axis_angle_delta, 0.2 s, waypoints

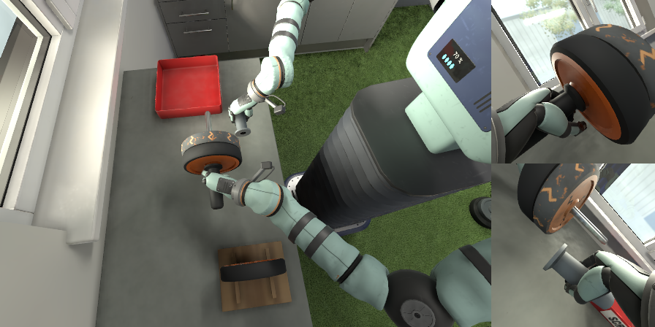R 439 -198 912, 1 3 -100, 100 -9 0, 0, tips 12 36 101, 17 44 102, 3 37 100. L 562 -30 931, 30 -46 -83, -85 26 -45, 0, tips 16 -29 105, 17 -35 76, 4 -26 65. Base. Camera 509 190 1521, -8 -38 -92, -97 23 -1

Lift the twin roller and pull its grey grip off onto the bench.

right position: -0.5 1.4 -2.9; rotation: 1.00 0.01 0.00 1.1; thumb: 0.6 3.3 -2.1; index: -0.1 -2.3 -1.3; middle: 0.2 -0.5 -0.3
left position: -0.1 0.0 0.2; rotation: -0.91 0.41 -0.01 0.3; gripper: 0.0; thumb: 0.0 -0.3 0.0; index: 0.0 0.1 -0.1; middle: 0.1 -0.2 -0.9
base: 0.0 0.0 0.0
